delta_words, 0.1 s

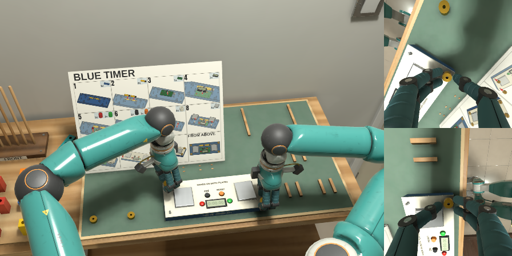R 199 929 585, 1 100 -3, 15 -3 -99, 20, tips 0 -19 146, 12 18 147, -12 18 147. L -66 929 638, 2 100 -3, -60 3 80, 19, tips 0 18 146, 12 -18 147, -12 -17 147. Base. Camera 985, 1 74 67, 100 -1 0

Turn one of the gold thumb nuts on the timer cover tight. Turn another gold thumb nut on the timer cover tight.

R left 1 ccw 29 close 1t500500500i500500500m500501500 L up 1 near 1 ccw 29 open 1t500500500i500500500m500501500 B500500500
